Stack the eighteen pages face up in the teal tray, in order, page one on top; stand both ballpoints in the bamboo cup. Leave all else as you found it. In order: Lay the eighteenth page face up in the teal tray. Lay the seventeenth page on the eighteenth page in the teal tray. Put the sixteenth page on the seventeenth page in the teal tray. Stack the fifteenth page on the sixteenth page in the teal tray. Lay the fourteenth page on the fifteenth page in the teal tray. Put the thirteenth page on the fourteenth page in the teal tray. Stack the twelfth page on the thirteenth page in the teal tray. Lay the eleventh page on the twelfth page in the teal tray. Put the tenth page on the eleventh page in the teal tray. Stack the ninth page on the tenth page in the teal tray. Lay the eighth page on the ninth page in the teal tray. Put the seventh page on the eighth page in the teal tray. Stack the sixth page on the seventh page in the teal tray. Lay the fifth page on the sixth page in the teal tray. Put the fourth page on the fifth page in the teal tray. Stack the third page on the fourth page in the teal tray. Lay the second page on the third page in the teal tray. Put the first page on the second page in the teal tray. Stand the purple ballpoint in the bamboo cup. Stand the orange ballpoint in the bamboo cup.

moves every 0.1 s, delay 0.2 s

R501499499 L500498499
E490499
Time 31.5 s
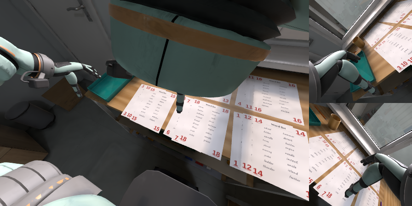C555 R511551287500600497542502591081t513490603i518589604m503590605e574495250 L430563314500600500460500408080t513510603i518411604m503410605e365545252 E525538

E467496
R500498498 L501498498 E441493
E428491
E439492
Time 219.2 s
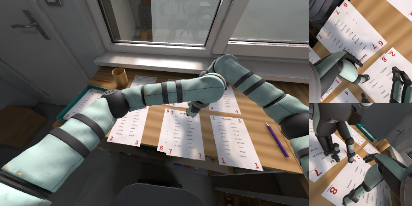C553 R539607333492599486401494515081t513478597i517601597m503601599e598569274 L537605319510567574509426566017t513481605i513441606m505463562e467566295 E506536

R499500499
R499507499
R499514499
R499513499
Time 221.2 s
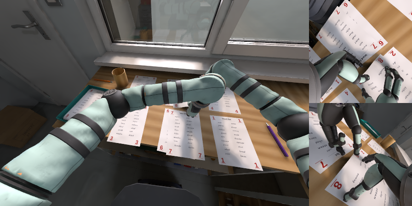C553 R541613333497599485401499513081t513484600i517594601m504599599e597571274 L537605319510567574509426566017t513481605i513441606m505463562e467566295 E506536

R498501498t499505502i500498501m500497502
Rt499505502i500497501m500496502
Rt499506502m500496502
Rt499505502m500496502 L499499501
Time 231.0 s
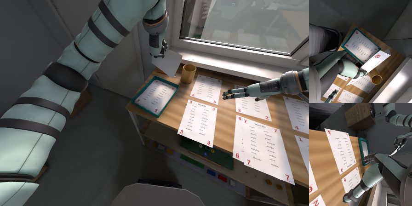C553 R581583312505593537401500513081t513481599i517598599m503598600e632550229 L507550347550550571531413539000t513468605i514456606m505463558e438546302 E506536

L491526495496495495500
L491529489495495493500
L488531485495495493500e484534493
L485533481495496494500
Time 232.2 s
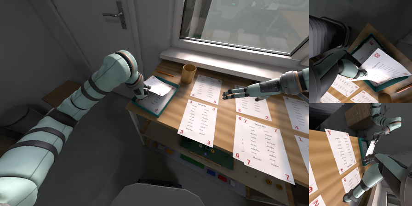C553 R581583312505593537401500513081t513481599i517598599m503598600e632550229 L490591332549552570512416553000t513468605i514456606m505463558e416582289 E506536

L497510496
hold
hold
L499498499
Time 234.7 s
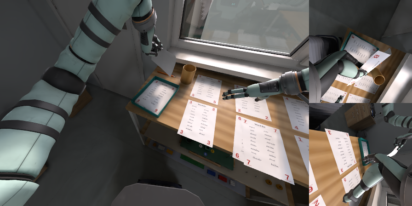C553 R581583312505593537401500513081t513481599i517598599m503598600e632550229 L503549349561550561538414533000t513468605i514456606m505463558e436549302 E506536

hold
hold
L499499499
hold
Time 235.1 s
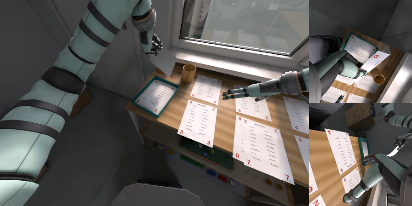C553 R581583312505593537401500513081t513481599i517598599m503598600e632550229 L503549349561550561538413533000t513468605i514456606m505463558e436549302 E506536

hold
hold
hold
hold
hold
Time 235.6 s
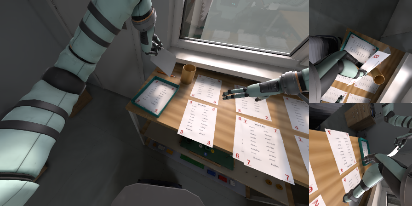C553 R581583312505593537401500513081t513481599i517598599m503598600e632550229 L503549349561550561538413533000t513468605i514456606m505463558e436549302 E506536

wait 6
L497511496498498498500
L495524494496496496500
L493529492495496495500
L492529490494496494500
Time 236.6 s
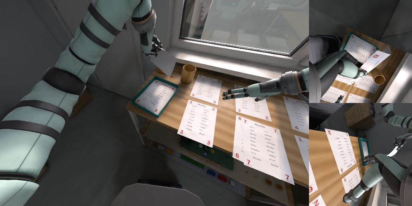C553 R581583312505593537401500513081t513481599i517598599m503598600e632550229 L503551349561550561536413535000t513468605i514456606m505463558e435551302 E506536

L489528487494495494500
L487528483495496495500e484531491
L485531480495497496500
L484533479496497498500
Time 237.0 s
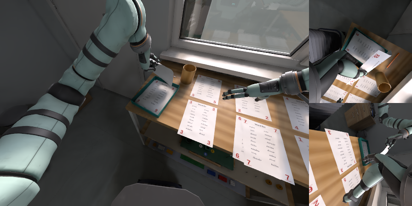C553 R581583312505593537401500513081t513481599i517598599m503598600e632550229 L500565345561550562526414544000t513468605i514456606m505463558e428562299 E506536

L484534480497499499500
L486534482498500500500
L488534485e491530483
L491533488499500501500e495529483
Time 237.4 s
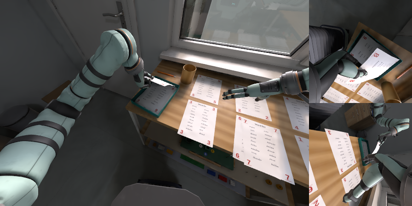C553 R581583312505593537401500513081t513481599i517598599m503598600e632550229 L493580336561551561521416549000t513468605i514456606m505463558e419575293 E506536

L493531490e496525484
L494526491499500501500e497521486
L495517493e499515490
L497508496
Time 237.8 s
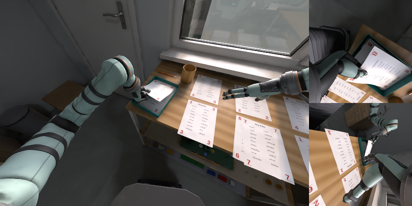C553 R581583312505593537401500513081t513481599i517598599m503598600e632550229 L489595331560552561521416551000t513468605i514456606m505463558e415588286 E506536

L498503498
hold
hold
hold
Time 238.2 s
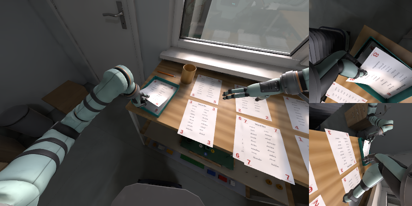C553 R581583312505593537401500513081t513481599i517598599m503598600e632550229 L488601329560553561522417551000t513468605i514456606m505463558e414592283 E506536

L500496500t500494498i500506498
L501495501t500500499i499499500m500500502
L501494501499501500500t500507499i499491500m500500504
L500494500t500509500i499488500m500500505
L495495494500500500500t500508500
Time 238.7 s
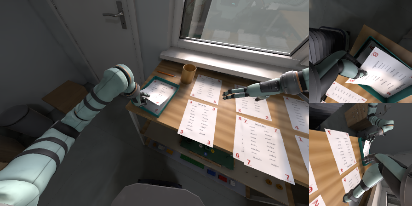C553 R581583312505593537401500513081t513481599i517598599m503598600e632550229 L488600329560553560522417551000t512468605i514456606m505463558e415591283 E506536

L490496487
L489496484
L490494485
L493486490
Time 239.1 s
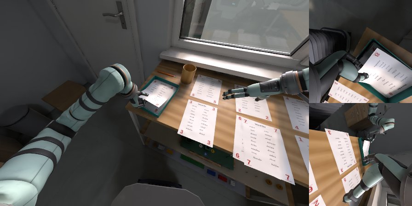C553 R581583312505593537401500513081t513481599i517598599m503598600e632550229 L486598326560553560522417551010t512476605i513445606m505463563e412589283 E506536

L496478495
L498471498e499479512
L499468499
L500468499
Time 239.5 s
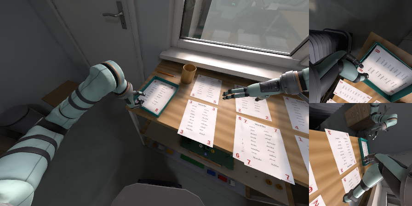C553 R581583312505593537401500513081t513481599i517598599m503598600e632550229 L484591323560553560522417552010t513477605i513444606m505463563e407585284 E506536

L500470499
L499478499
L499488499
L499495499
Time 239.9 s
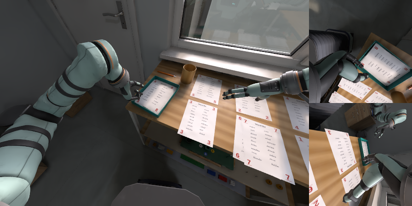C553 R581582312505593537401500513081t513481599i517598599m503598600e632550229 L484578323560553560522417551010t513477605i513444606m505463563e406573289 E506536

hold
hold
B498497497
B493489489
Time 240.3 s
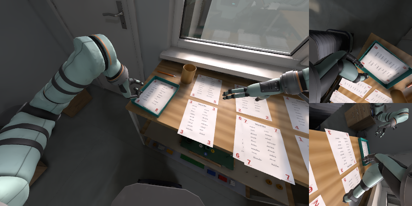C553 R581582312505593537401500513081t513481599i517598599m503598600e632550229 L484577323560553560522417552010t513477605i513444606m505463563e406570290 E506536

L501497498 B486478477
B479467465
B474459456
B470454450
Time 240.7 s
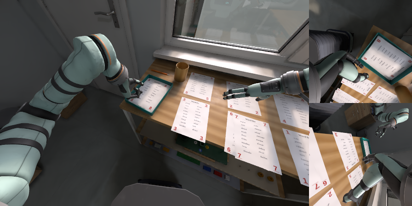C553 R582582311506593537401501513081t513481599i517598599m503598600e632549230 L484577322560553560522417552010t513477605i513444606m505463563e405570288 E506536

B467451446
B467450446
B469453449
B473459455
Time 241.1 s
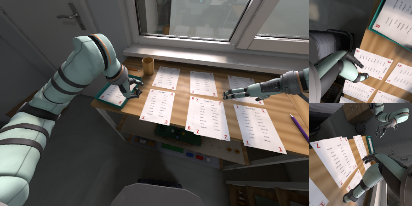C553 R581582311505593537401500513081t513481599i517598599m503598600e628549233 L483577322560553560522417552010t513477605i513444606m505463563e401570289 E506536

B478467464
B485477475
B493488487
hold
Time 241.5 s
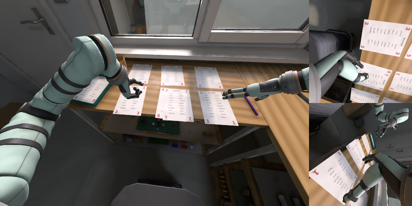C553 R581583312505593537401500513081t513481599i517598599m503598600e629550232 L483576323560554560523417551010t513477605i513444606m505463563e402570291 E506536

hold
hold
hold
hold
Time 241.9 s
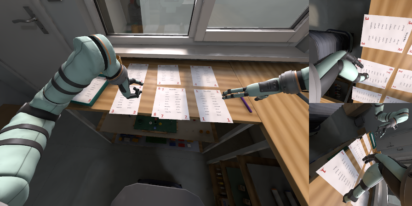C553 R581582312505593537401501513081t513481599i517598599m503598600e632550229 L483577323560553560522417552010t513477605i513444606m505463563e406570289 E506536

hold
hold
R501499498 L501500499500499500500
R511499488503500500500 L513505493501495501500
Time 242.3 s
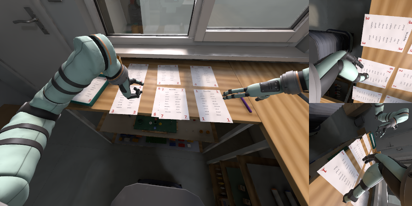C553 R581582312505593537401500513081t513481599i517598599m503598600e632550229 L484577323560553560522417552010t513477605i513444606m505463563e406570290 E506536

R521498478506499500500 L525511486502492502500
R525499474507499499500e504491462 L532513483502490503500e513502507
R526500473508499499500e503516462 L534515483502489503500e534502512
R529500471508499499500e502534461 L536516483502488503500e541504514
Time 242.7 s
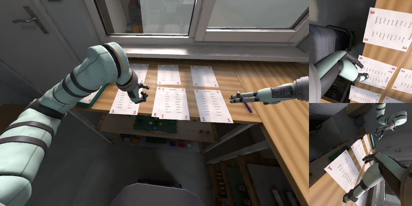C553 R588582306505590543401500512081t513481599i517598599m503598600e633544220 L491581319553554566520417552010t513477605i513444606m505463563e411570292 E506536

R530501472507499499500 L539519482502487503500e545500514
R528499474507500499500 L541518481503486503500e550495510
R520499480505500499500 L542519480503486503500e554496506
R510499488503500499500 L542519479502486503500e555496501
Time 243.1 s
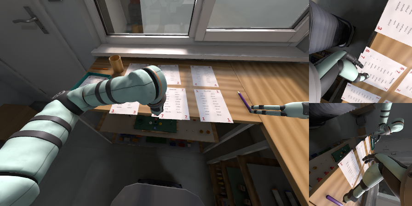C553 R600582295505584554401499511081t513481599i517598599m503598600e633556203 L507589312537553576514416552010t513477605i513444606m505463563e427569297 E506536

R503499494501500499500 L541520480502486503500e556497496
L540521482502487502500
L533523487501489502500
L525524493501492501500
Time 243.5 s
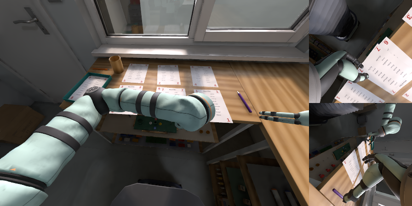C553 R605583291506582557401500511081t513481599i517598599m503598600e632563196 L526598304516551585507414551010t513477605i513444606m505463563e452566299 E506536

L514523499500495500500
L505522504
L501516505
L499509503
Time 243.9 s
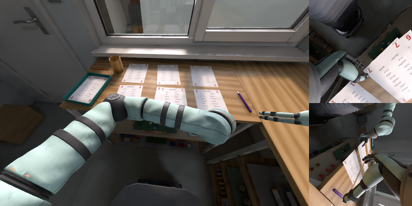C553 R604583291506582557401500511081t513481599i517598599m503598600e631563196 L535609303505550586503413550010t513477605i513444606m505463563e466570294 E506536

hold
L499499500
hold
hold
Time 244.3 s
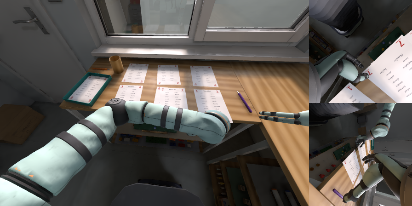C553 R604583291506582557401500511081t513481599i517598599m503598600e631563196 L535613304506550586503414550010t513477605i513444606m505463563e466574293 E506536

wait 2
L500499507501500500500t500494500i500506500
L501499515
L501497511i500506500e501503498
L499494503t500495500i501506500e501502499
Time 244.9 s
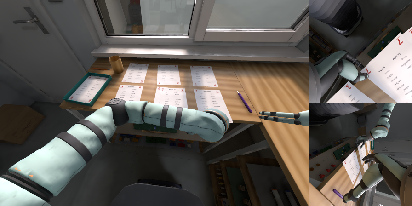C553 R604583291506582557401500511081t513481599i517598599m503598600e632563196 L536613307506550587503413550007t513474605i513447606m505463563e466574293 E506536

L499493498t500495500i501506500
L499493498i501506500
L499494499t500495500i501507499
L499495500t500495500i501507498
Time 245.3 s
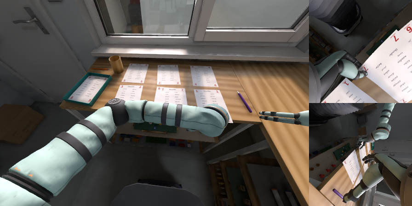C553 R604583291506582557401500511081t513481599i517598599m503598600e632563196 L536612308506550587503413550000t513468605i514454606m505463563e466574293 E506536

L499496500t500494500
L499496500t500493499
L499496500i500504499m500500499
L499495501t501493497i501506498m500500498
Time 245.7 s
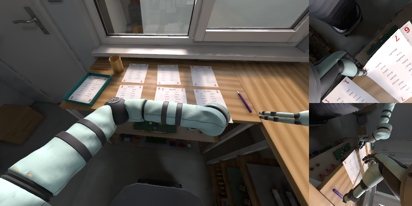C553 R604583291506582557401500511081t513481599i517598599m503598600e631563196 L536610308506550587503413550000t513466606i514457606m505463563e466573293 E506536

L499494501m500500497
L499490501
L499478503i501505498m500500497
L499466504
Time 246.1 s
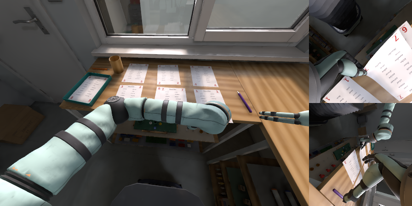C553 R604583291506582557401500511081t513481599i517598599m503598600e631563196 L536608309506550587503413550000t513466605i514458605m505463560e466572293 E506536

L500459507t500491498i500505498m500500498
L500457509
L500454511t500490498i501505498
L500453513
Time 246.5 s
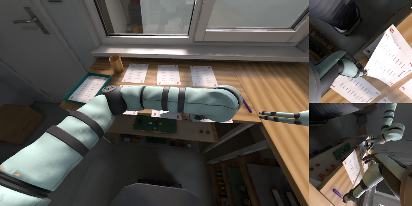C553 R604583291506582557401500511081t513481599i517598599m503598600e632563196 L536594312506550587503413550000t513467606i514459605m505463558e467563296 E506536

L500453514i501506498e503464501
L500452514e503463499
L500452513t501489497i501507497e504468497
L499453512e505472496
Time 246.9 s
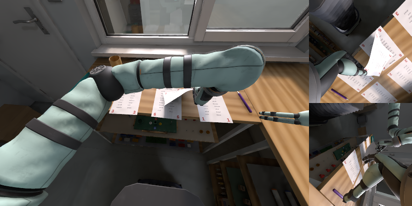C553 R604583291506582557401500511081t513481599i517598599m503598600e631563196 L537574318506550586503413550000t513466606i514458605m505463558e467547297 E506536

L499456511e506475495
L499461509
L499473504
L499484501
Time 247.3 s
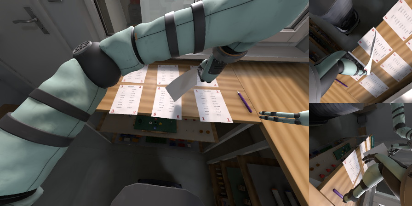C553 R604583291506582557401500511081t513481599i517598599m503598600e632562195 L537554324506550586503414550000t512466606i514458605m505463558e469533296 E506536

L499492500
hold
hold
hold
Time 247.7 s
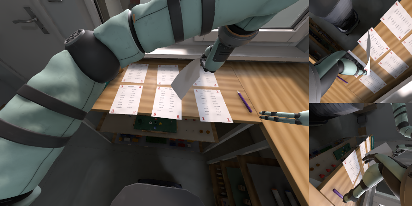C553 R604583291506582557401500511081t513481599i517598599m503598600e631563196 L537548325506550586503413550000t512466606i514458605m505463558e470528294 E506536

hold
hold
hold
hold
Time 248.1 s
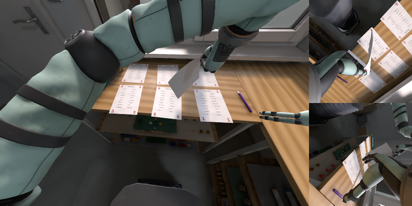C553 R604582291506582557401500511081t513481599i517598599m503598600e631562195 L537548325506550587503413550000t512466606i514458605m505463558e470528294 E506536

hold
hold
hold
hold
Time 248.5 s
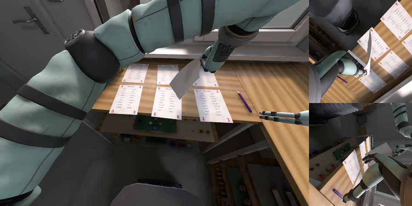C553 R604582291506582557401500511081t513481599i517598599m503598600e631563195 L537549325506550587503413550000t512466606i514458605m505463558e470528294 E506536

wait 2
L477498506500501500500
L455498513500502500500
L445499516500502500500
L445499515500502500500
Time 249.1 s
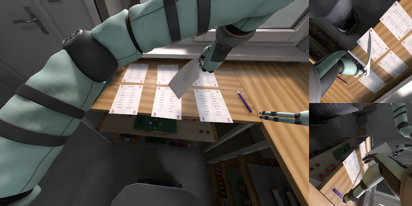C553 R604583291506582557401500511081t513481599i517598599m503598600e631563196 L533548326506550587504413550000t512466606i514458605m505463558e466528296 E506536

L447498515500502500500e454513507
L448498515500502501500e456515504
L447499515500502501500
L446499516500502500500
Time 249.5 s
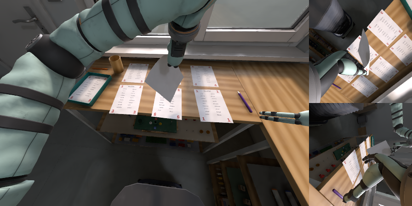C553 R604583291506582557401500511081t513481599i517598599m503598600e632563195 L511549333510549586505413549000t512466606i514458605m505463558e444532301 E506536

L446498516500502500500
R499498499 L447498515500502501500
L448499514500502501500e465515491
L448499514e469517490
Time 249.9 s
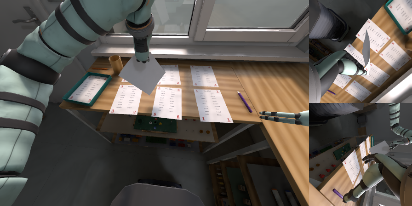C553 R605582290506582557401500511081t513481599i517598599m503598600e632563195 L488548340513549586507413549000t512466606i514458605m505463558e424537299 E506536

L448498515500501500500
L448498515500502500500
L448499515500502501500
L448499515501502501500
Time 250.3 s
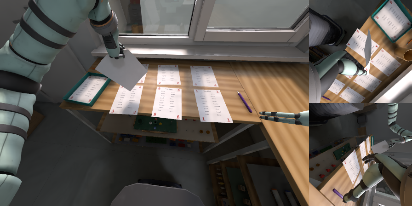C553 R605583291506582557401500511081t513481599i517598599m503598600e632563195 L466549347516550585509413549000t512466606i514458605m505463558e408544295 E506536

L448499515501502500500e484515490
L448499515500502500500e485510490
L448499515500502500500e485504489
L449498514e490504492
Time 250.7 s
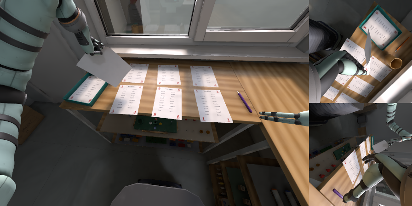C553 R605583291506582557401500511081t513481599i517598599m503598600e632563195 L443549355519550585511413548000t512466606i514458605m505463558e398549289 E506536

L451498514501501501500
L453499514501502501500
L458499512
L465499509
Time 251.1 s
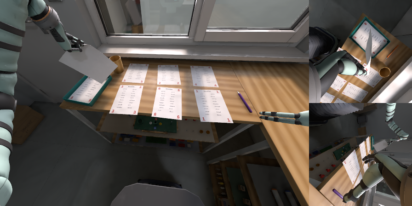C553 R605583291506582557401500511081t513481599i517598599m503598600e632563195 L421549362522550584512413548000t512466606i514458605m505463558e393551285 E506536

L473501506
L480506501
L487514492500500500500
L493521484
